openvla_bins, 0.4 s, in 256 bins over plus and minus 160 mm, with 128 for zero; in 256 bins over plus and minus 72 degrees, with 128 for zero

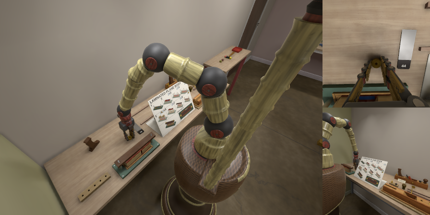R -229 212 1061, -3 72 69, 67 -50 55, 30. Base. Camera 914, 2 -72 -69

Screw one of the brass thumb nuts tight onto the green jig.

129 103 97 128 126 127 39 128 128 128
